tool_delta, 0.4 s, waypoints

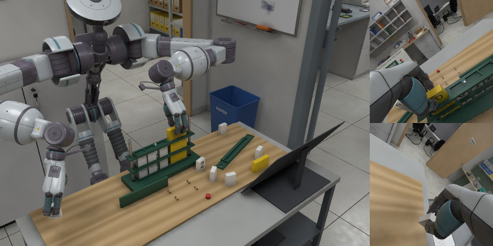R -453 865 896, -24 97 -3, 9 0 -100, 14, tips 22 39 153, 30 73 154, 6 74 155. L -42 783 1276, 4 100 3, -60 0 80, 14, tips 22 -39 152, 30 -74 154, 6 -74 154. Base. Camera 988, 0 51 86, 100 0 0

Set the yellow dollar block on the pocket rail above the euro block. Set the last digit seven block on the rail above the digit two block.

R500500500500500500486t502522493i499485495m500492497 L497500504501503500486t502479493i499513495m500508497 B500500500
